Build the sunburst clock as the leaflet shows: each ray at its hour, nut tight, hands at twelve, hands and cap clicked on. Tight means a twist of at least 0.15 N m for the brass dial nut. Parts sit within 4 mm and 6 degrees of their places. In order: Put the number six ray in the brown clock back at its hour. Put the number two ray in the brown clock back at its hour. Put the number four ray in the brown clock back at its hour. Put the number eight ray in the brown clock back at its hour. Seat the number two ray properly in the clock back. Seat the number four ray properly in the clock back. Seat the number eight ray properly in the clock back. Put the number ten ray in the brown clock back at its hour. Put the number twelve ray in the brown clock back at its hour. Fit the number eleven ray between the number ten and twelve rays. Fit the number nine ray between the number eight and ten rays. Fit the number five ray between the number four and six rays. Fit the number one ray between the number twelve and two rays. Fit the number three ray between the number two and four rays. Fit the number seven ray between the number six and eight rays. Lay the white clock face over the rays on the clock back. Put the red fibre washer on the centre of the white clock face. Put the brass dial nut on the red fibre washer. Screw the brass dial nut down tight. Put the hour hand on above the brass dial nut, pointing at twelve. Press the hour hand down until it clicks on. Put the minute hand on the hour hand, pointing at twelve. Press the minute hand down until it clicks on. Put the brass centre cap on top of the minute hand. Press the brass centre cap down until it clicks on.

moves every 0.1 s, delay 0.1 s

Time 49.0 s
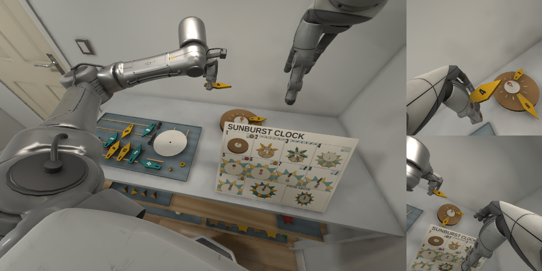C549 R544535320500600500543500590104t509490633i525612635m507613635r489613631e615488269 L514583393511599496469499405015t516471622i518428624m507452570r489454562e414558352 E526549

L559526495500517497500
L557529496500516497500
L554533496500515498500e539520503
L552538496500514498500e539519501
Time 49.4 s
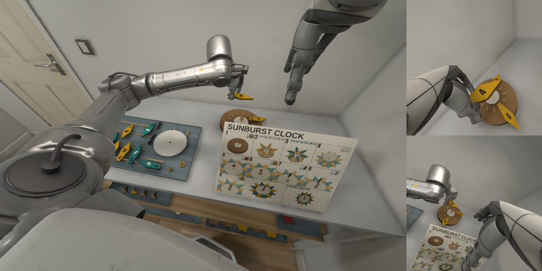C549 R544535320500600500544500590104t509490633i525612635m507613635r489613631e615488269 L540595391511599491445499416015t516471622i518428624m507452570r489454562e433567356 E526549

L548542497500513498500
L543547497500511498500
L537552497500510498500
L529555498500508498500
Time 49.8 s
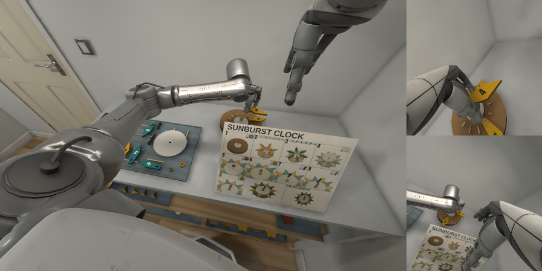C549 R544535320500600500544500590104t509490633i525612635m507613635r489613631e615488269 L560614390510599488430499429015t516471622i518428624m507452570r489454562e449576356 E526549

L520557499500505498500
L511552499500503498500
L504539499
L500524500
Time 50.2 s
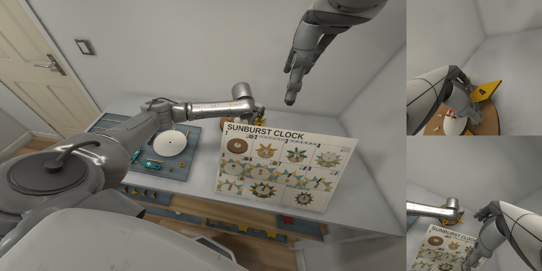C549 R544535320500600500544500590104t509490633i525612635m507613635r489613631e615488269 L569636389511599486424499435015t516471622i518428624m507452570r489454562e459587351 E526549

L498511500e502503498
hold
hold
hold
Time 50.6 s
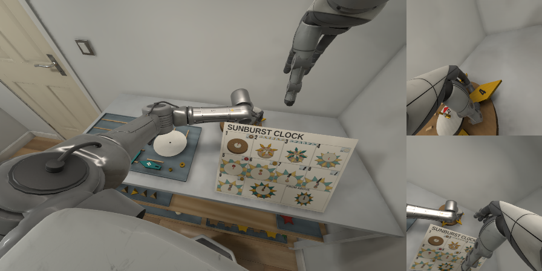C549 R544535320500600500544500590104t509490633i525612635m507613635r489613631e615488269 L569641389511598487424500434015t516471622i518428624m507452570r489454562e460589350 E526549

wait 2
L498500499
hold
L499499499
hold
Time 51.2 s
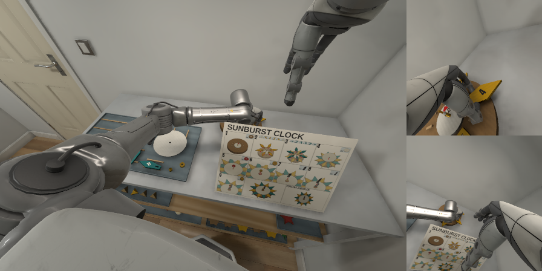C549 R544535320500600500543500590104t509490633i525612635m507613635r489613631e615488269 L568641390512598487425500434015t516471622i518428624m507452570r489454562e459590350 E526549

hold
L499502499500499501500
L498504498500498501500
L498506497
L499506498
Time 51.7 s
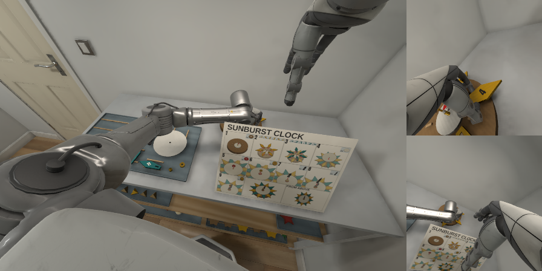C549 R544535320500600500543500590104t509490633i525612635m507613635r489613631e615488269 L568643389511599487426499433015t516471622i518428624m507452570r489454562e459590349 E526549

L500507499
L500506499
L500503499
hold
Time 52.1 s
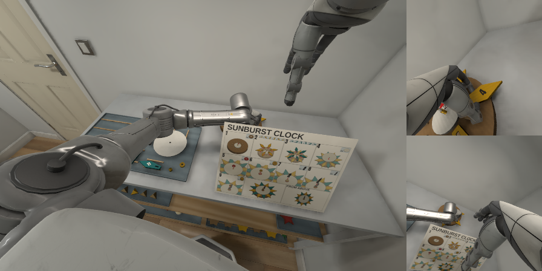C549 R544535320500600500543500590104t509490633i525612635m507613635r489613631e615488269 L568646389511599487426499433014t516471622i518428624m507452570r489454562e460592349 E526549

hold
L499499499t500496499i500504499
L499498499t500499500i500501500
L499497499t500501500i500499500
L499495499
L498488499t500501500i500499500
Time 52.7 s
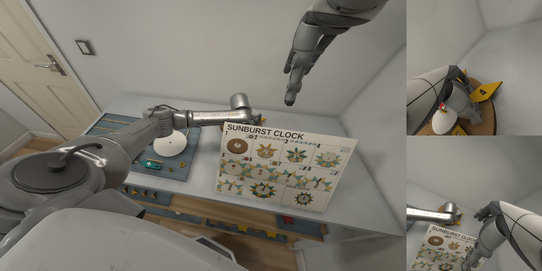C549 R544535320500600500543500590104t509490633i525612635m507613635r489613631e615488269 L568646389511599487426499433016t516471622i518427624m507452570r489454562e459592349 E526549

L495480498500501500500t500501500
L479474497501507500500t500503500i500497500
L462471497501513501500t499505500i499495500m500501503r500501503
L448477496501517501500i499496499m500501506r500501505
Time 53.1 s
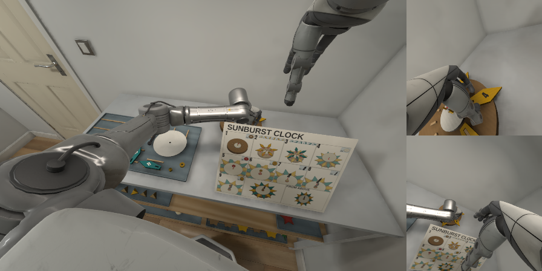C549 R544535320500600500543500590104t509490633i525612635m507613635r489613631e615488269 L564638389510599488423500436018t516473622i518426624m507452570r489454562e454588351 E526549

L441484496501519501500m500500507r500501506
L438490496500519501500m500500506r500501505
L438492497500519501500m500500504r500501504
L438493498500519501500
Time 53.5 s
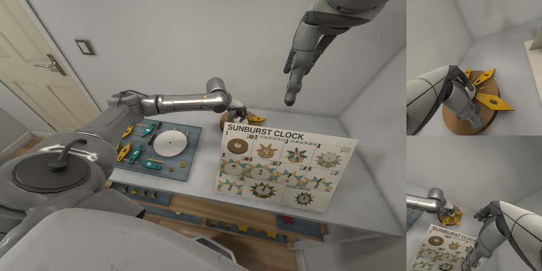C549 R544535320500600500543500590104t509490633i525612635m507613635r489613631e615488269 L540631387506599488409500458024t515477622i517422623m507453578r489455568e431579352 E526549

L438495499500518501500m500500501e457474492
L438495501501516501500
L438496502501515501500
L438497503500514501500r500501501
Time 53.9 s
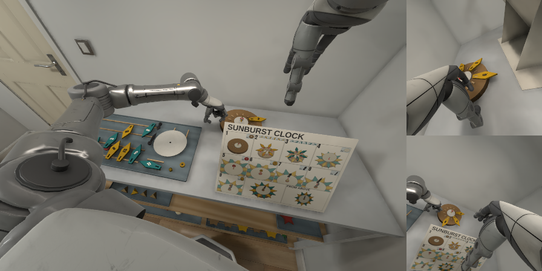C549 R544535320500600500543500590104t509490633i525612635m507613635r489613631e615488269 L513629387502599490401500483024t515477622i517422623m507453580r489456571e410568348 E526549

L438497504500512501500
L438498502501511501500
L438499500501510500500
L438500497501508500500
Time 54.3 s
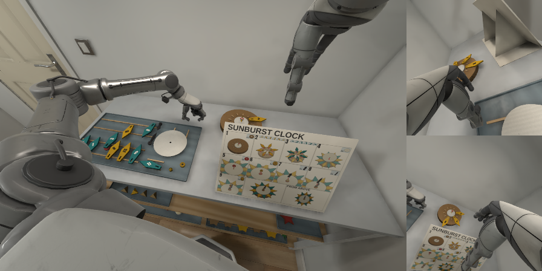C549 R544535320500600500543500590104t509490633i525612635m507613635r489613631e616488269 L486628389500600492400500502024t515477622i517422623m507453580r489457572e395562340 E526549

L438501494501507501500e475483481
L438502490501506501500
L439502487501505500500
L439503483500504500500
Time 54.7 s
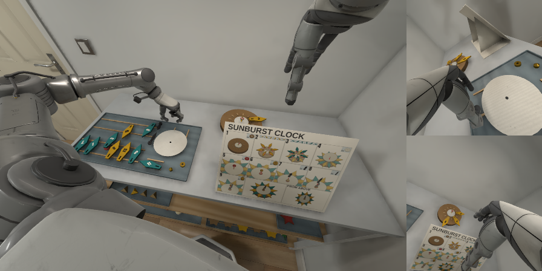C549 R544535320500600500543500590104t509490633i525612635m507613635r489613631e616488269 L459629387499600495401500513024t515477622i517422623m507453580r489457572e383553330 E526549

L440504480500503500500
L441505477501502500500
L442505474501502501500
L444506473501502501500
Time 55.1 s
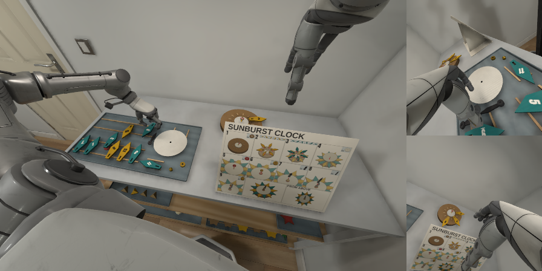C549 R545535320500600500543500590104t509490633i525612635m507613635r489613631e616488269 L433631379500600497402501518024t515477622i517422623m507453580r489457572e373543318 E526549

L444507472501501500500
L444508471
L446510471500501500500
L450514472501501500500
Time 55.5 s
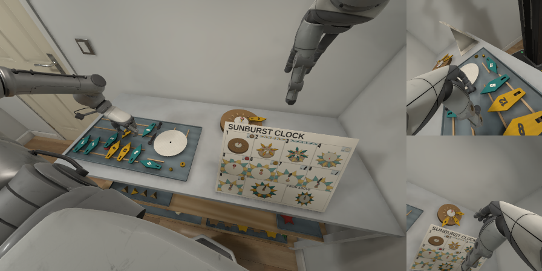C548 R545535320500600500543500590104t509490633i525612635m507613635r489613631e616488269 L409634367500600499402500520024t515477622i517422623m507453580r489457572e369531309 E526549

L456516475
L470516482
L484514489
L495508494
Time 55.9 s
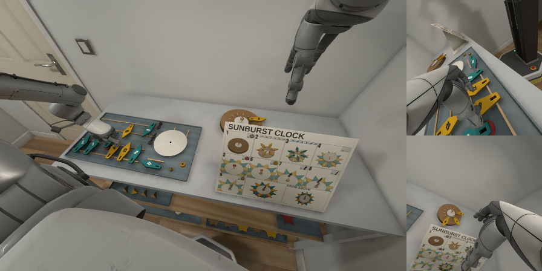C548 R545535321500600500543500590104t509490633i525612635m507613635r489613631e616488269 L390641358501600500402501520024t515477622i517422623m507453580r489457572e368528307 E526549

hold
hold
hold
hold
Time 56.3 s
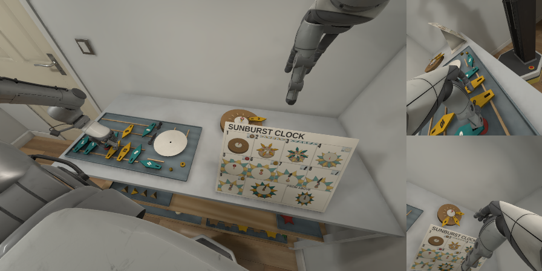C548 R545535321500600500543500590104t509490633i525612635m507613635r489613631e616488269 L389643356500600500402500520024t515477622i517422623m507453580r489457572e368530307 E526549

hold
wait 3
L501503499501500500500
L501508498
L501511498
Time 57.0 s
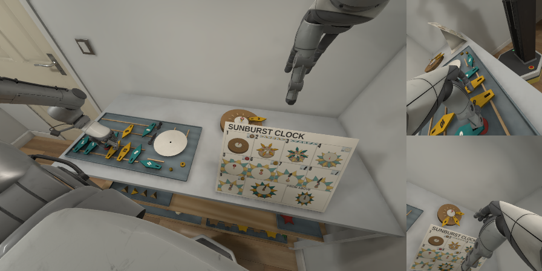C548 R545535321500600500543500590104t509490633i525612635m507613635r489613631e616488269 L389644356500600500402500520024t515477622i517422623m507453580r489457572e368530307 E526549

L500511498
L501509498
L501506498501500501500
hold
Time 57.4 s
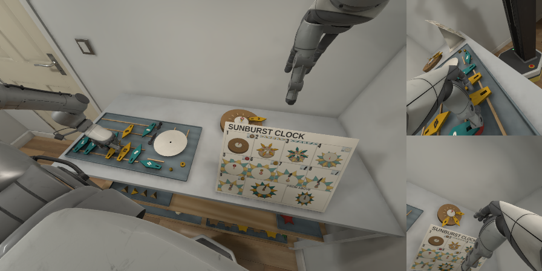C548 R545535321500600500543500590104t509490633i525612635m507613635r489613631e616488269 L389649356500600500402500520024t515477622i517422623m507453580r489457572e367535307 E526549

hold
hold
L500499499
Lt500498500i500501500
Lt501495500i501505500
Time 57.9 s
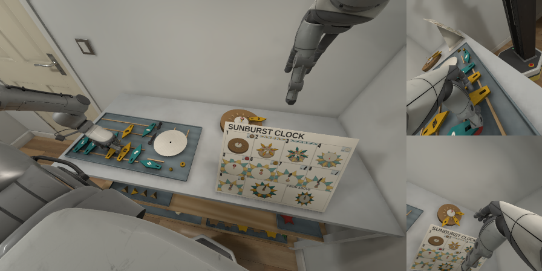C548 R545535321500600500543500590104t509490633i525612635m507613635r489613631e616488269 L389650356500600501402499520024t515477622i517422623m507453580r489457572e367535307 E526549

Lt501495500
Lt501495500i501505500
Lt500498500i500502500
Lt500497499i500502499r500500499
L500497499t500496499i500504499m500500497r500500497
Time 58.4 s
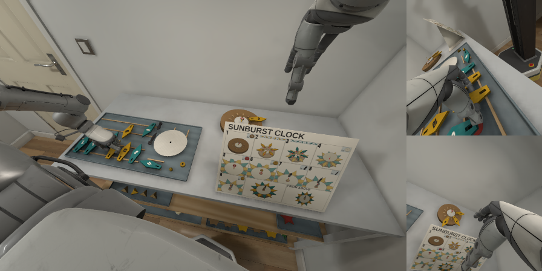C548 R545535321500600500543500590104t509490633i525612635m507613635r489613631e616488269 L389650356500600501402499520017t516473623i518426624m507453580r489457572e367535307 E526549

L501488499t500495499i500505499r500500497
L502477500t500495499m500500496r500500497
L507462506500498500500t500495499m500500497r500500497
L514450514500496500500t500495499i501505498m500500497r500500497
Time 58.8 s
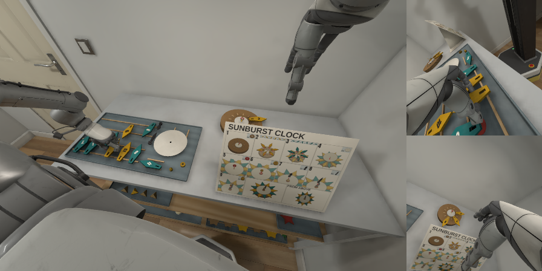C548 R545535321500600500543500590104t509490633i525612635m507613635r489613631e616488269 L390645356499600501402499520016t516472622i517427624m507453577r489457568e368531306 E526549

L522450524500494500500t500495499m500500497r500500497
L529456532500492499500t500495499m500500497r500499497
L534465539501490499500t500495499m500500497
L537472542501489499500
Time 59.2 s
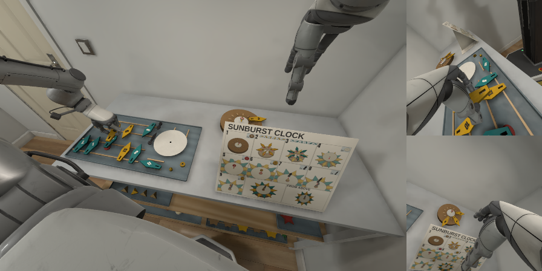C548 R545535321500600500544500590104t509490633i525612635m507613635r489613631e616488270 L398625367499600501401499512016t516472622i518427623m507453572r489457564e371520307 E526549

L540478543501488499500t500495499m500499498r500499499
L542481544502487500500e501527516
L545483543502486500500e505528520
L547485542502485500500t500495499r500499499e509529524
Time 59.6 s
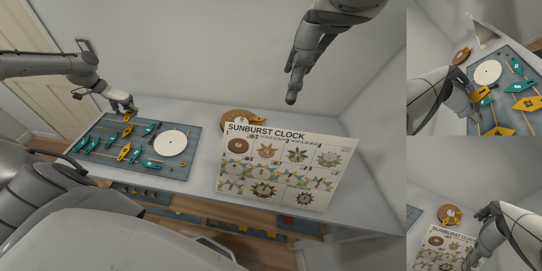C548 R545535321500600500543500590104t509490633i525612635m507613635r489613631e616488269 L415615386499600501400499494016t516472622i518427623m507452570r489455563e371528311 E526549

L548487541502484500500
L549488540503484500500
L552490536503482500500
L554491532503480500500
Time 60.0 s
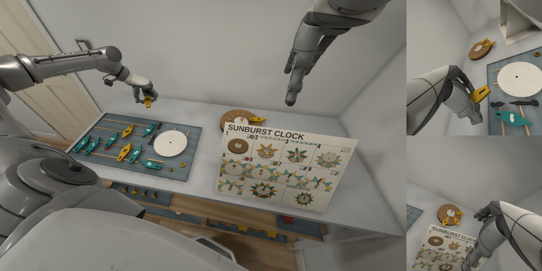C549 R545535320500600500544500590104t509490633i525612635m507613635r489613631e616488269 L435610405498600502404499471016t516472622i518427623m507452570r489454562e376540321 E526549

L558493525503477500500
L562495518503475501500
L565498508503473501500
L566501500503471501500
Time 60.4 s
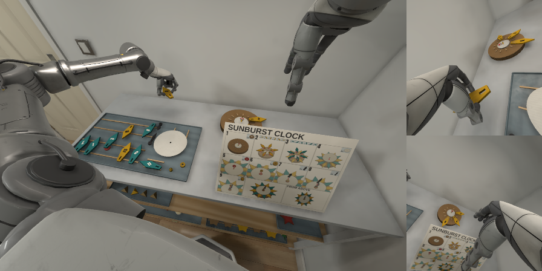C549 R545535320500600500544500590104t509490633i525612635m507613635r489613631e616488269 L459607417496600502420498441016t516472622i518427623m507452570r489454562e386549333 E526549

L565505492503471501500
L565508486503472501500
L564512482503472501500
L562515481502473502500
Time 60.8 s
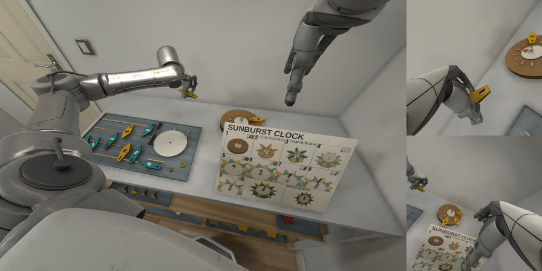C549 R544535320500600500543500590104t509490633i525612635m507613635r489613631e616488269 L487609415494600502452499412016t516472622i518427623m507452570r489454562e402561344 E526549

L561519479501474502500
L559523478501476502500e572529515
L556529478501477502500e572526509
L552534479501479502500
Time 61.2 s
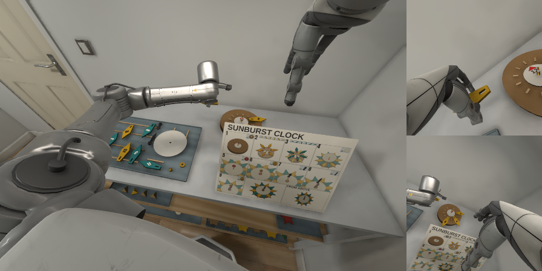C549 R544535320500600500544500590104t509490633i525612635m507613635r489613631e615488269 L512616408492600501490500401016t516472622i518427623m507452570r489454562e429575353 E526549

L543541482501483502500
L532545486500488502500
L518538491500493501500
L507528494
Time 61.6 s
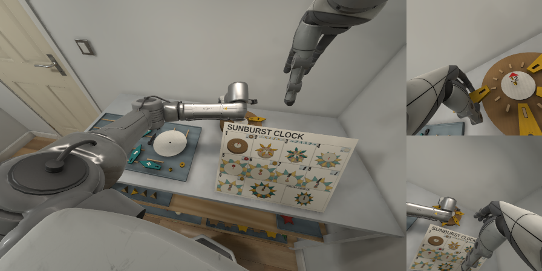C549 R544535320500600500544500590104t509490633i525612635m507613635r489613631e615488269 L530633401490599498516500401016t516472622i518427623m507452570r489454562e453586352 E526549

L501515497
hold
L500500498
hold
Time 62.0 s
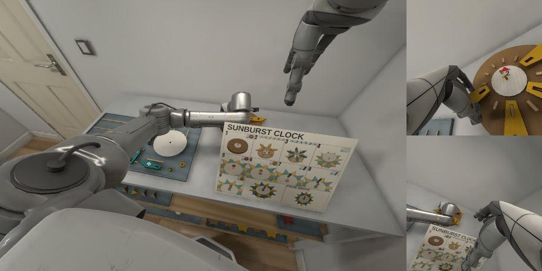C549 R544535320500600500543500590104t509490633i525612635m507613635r489613631e615488269 L533641400490599498519500402016t516472622i518427623m507452570r489454562e457590350 E526549

hold
hold
L499502499499499502500
L498505499499499503500e508497501
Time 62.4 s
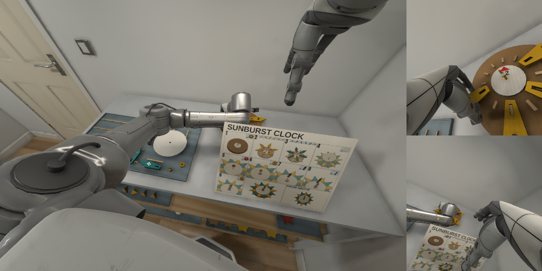C549 R544535320500600500543500590104t509490633i525612635m507613635r489613631e615488269 L533641400490599498519500402016t516472622i518427623m507452570r489454562e456591350 E526549

L499506500499499502500
L499507500
L499507499
L499507499
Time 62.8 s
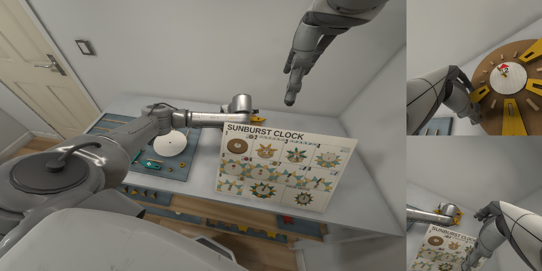C549 R544535320500600500544500590104t509490633i525612635m507613635r489613631e615488269 L532644400487599496520499402016t516472622i518427623m507452570r489454562e458591349 E526549

hold
L500501498
hold
hold
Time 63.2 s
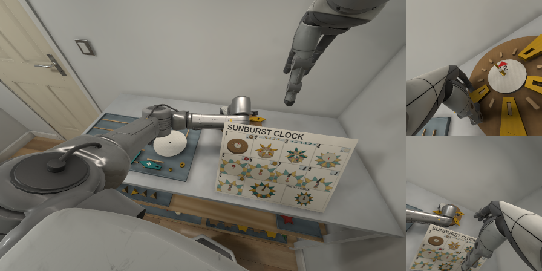C549 R544535320500600500543500590104t509490633i525612635m507613635r489613631e615488269 L532646401487599497520499402016t516472622i518427623m507452570r489454562e458592349 E526549

L500499499t500496499i501504499
L500498499t500499500i500501500
Lt500501500i500499500
L500495499
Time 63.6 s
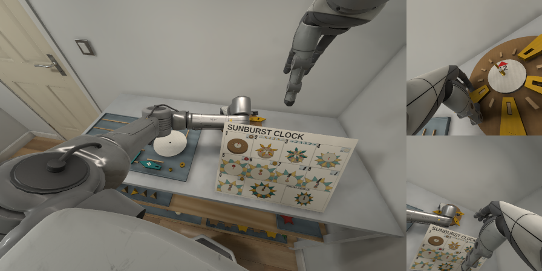C549 R544535320500600500543500590104t509490633i525612635m507613635r489613631e615488269 L532646400487599497520499402017t516473622i518427623m507452570r489454562e458592349 E526549

L500487499t500501500i500499500
L501476499500501500500t500501500i500499500
L509462501500503499500t499503500i499497500
L520451503501507498500e513475511
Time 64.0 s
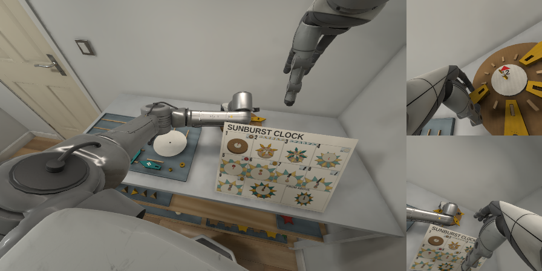C549 R544535320500600500543500590104t509490633i525612635m507613635r489613631e615488269 L533639400487599497519499402020t516474623i518425623m507452570r489454562e458590350 E526549

L537457506501513497500m500501505r500501504e522473510
L551471509500519496500m500501507r500501506e530478505
L558489510500522495500m500501508r500501506e535486500
L559505511500523494500m500500505r500501505
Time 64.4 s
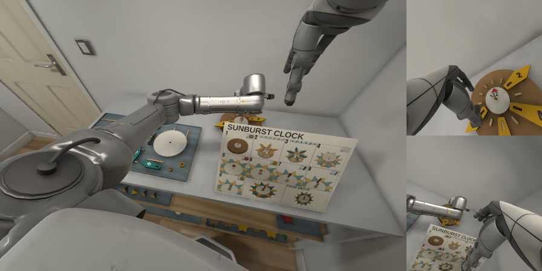C549 R544535320500600500544500590104t509490633i525612635m507613635r489613631e615488269 L551623405492600499496499400023t515476623i517423623m507453575r489455567e466579354 E526549

L552520510500520494500m500500503
L542529508500515494500r500501502
L525529504501509496500m500500501
L510523501501504497500
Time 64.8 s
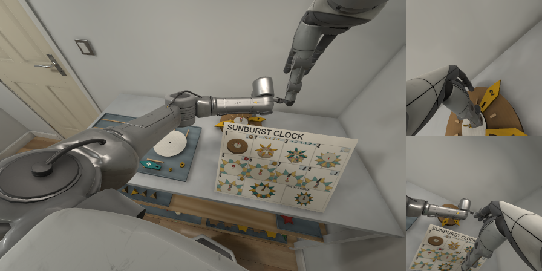C549 R544535320500600500544500590104t509490633i525612635m507613635r489613631e615488269 L572633409498600499471498404023t515477623i517423623m507453579r489457571e481579350 E526549

L501513499
L499505498
hold
hold
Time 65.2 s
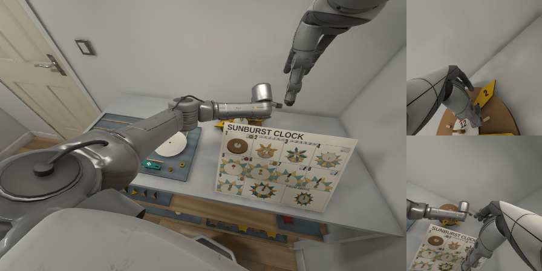C549 R544535320500600500543500590104t509490633i525612635m507613635r489613631e615488269 L573638409499600500469500405023t515477623i517423623m507453580r489457571e483582348 E526549

hold
L499499499
hold
L498499499
hold
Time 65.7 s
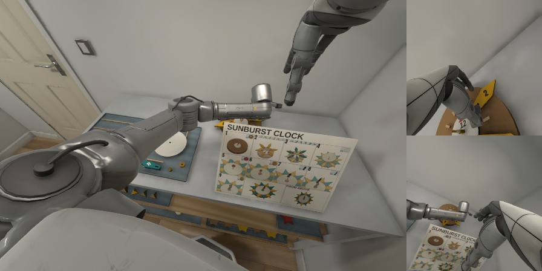C549 R544535320500600500543500590104t509490633i525612635m507613635r489613631e615488269 L573638409500600500469500405023t515477623i517423623m507453580r489457571e483582348 E526549

hold
hold
Lt501496500i501503500
Lt501495500i501505500
Lt501495499
